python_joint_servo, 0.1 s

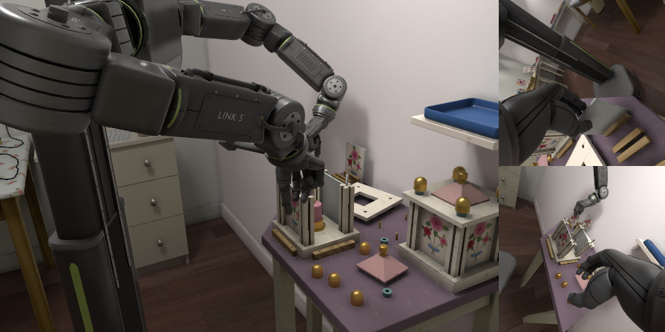R joints 98 81 -123 131 87 -34 -21, 367 -219 220, 0 0 -100, 43 90 0, 33, tips 13 16 105, 20 62 105, 5 62 105, -8 34 56, -17 33 50. L joints 82 50 -122 78 132 -68 -151, 431 279 103, 14 -22 -97, 89 45 3, 9, tips 13 -28 104, 20 -49 106, 5 -50 106, -8 -34 56, -18 -33 50. Torso joints 848. Base. Camera 352 -877 555, -8 92 -37, 100 6 -6
right.servo_j([1.718, 1.409, -2.152, 2.278, 1.526, -0.602, -0.370])
right.gripper.move(0.033)
right.move_thumb(0.013, 0.016, 0.105)
right.move_index(0.020, 0.062, 0.105)
right.move_middle(0.005, 0.062, 0.105)
right.move_ring(-0.008, 0.034, 0.056)
right.move_little(-0.017, 0.033, 0.050)
left.servo_j([1.431, 0.881, -2.135, 1.362, 2.310, -1.194, -2.638])
left.gripper.move(0.009)
left.move_thumb(0.013, -0.028, 0.104)
left.move_index(0.020, -0.049, 0.106)
left.move_middle(0.005, -0.050, 0.106)
left.move_ring(-0.008, -0.034, 0.056)
left.move_little(-0.018, -0.033, 0.050)
torso.move(0.848)
base.move(0.000, 0.000, 0.000)

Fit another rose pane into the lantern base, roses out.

right.move_middle(0.005, 0.061, 0.105)
left.gripper.move(0.000)
left.move_thumb(0.013, -0.032, 0.104)
left.move_index(0.020, -0.042, 0.105)
left.move_middle(0.005, -0.044, 0.105)
left.move_ring(-0.009, -0.034, 0.055)
left.move_little(-0.018, -0.033, 0.049)
